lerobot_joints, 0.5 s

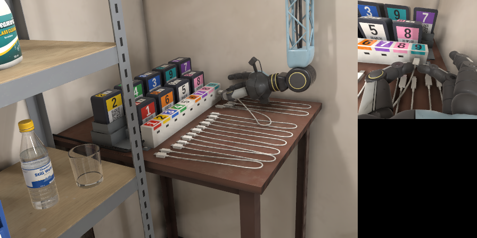R joints 51 92 0 92 -45 -78 85, 637 -424 43, 96 -10 -26, -9 -100 3, 7, tips 0 -20 161, 30 87 178, 0 10 160, -30 87 178. Torso joints 821. Base. Camera 192 822 484, 43 -82 -37, -90 -43 -9
{"j1.pos": 51.4, "j2.pos": 92.2, "j3.pos": -0.5, "j4.pos": 92.1, "j5.pos": -45.1, "j6.pos": -78.1, "j7.pos": 85.2, "grip.pos": 5, "thumb_x.pos": 0.0, "thumb_y.pos": -20.5, "thumb_z.pos": 160.5, "index_x.pos": 30.3, "index_y.pos": 87.4, "index_z.pos": 177.8, "middle_x.pos": 0.0, "middle_y.pos": 9.9, "middle_z.pos": 159.6, "ring_x.pos": -30.3, "ring_y.pos": 86.7, "ring_z.pos": 178.1, "t1.pos": 821.1, "forward.pos": 0.0, "left.pos": 0.0, "turn_left.pos": 0.0}

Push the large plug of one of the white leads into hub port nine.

{"j1.pos": 51.4, "j2.pos": 92.1, "j3.pos": -0.3, "j4.pos": 91.8, "j5.pos": -44.5, "j6.pos": -77.8, "j7.pos": 85.0, "grip.pos": 30, "thumb_x.pos": 0.0, "thumb_y.pos": -48.5, "thumb_z.pos": 169.5, "index_x.pos": 30.3, "index_y.pos": 87.0, "index_z.pos": 177.9, "middle_x.pos": 0.0, "middle_y.pos": 24.5, "middle_z.pos": 166.3, "ring_x.pos": -30.3, "ring_y.pos": 86.3, "ring_z.pos": 178.2, "t1.pos": 821.1, "forward.pos": 0.2, "left.pos": 0.0, "turn_left.pos": 0.0}
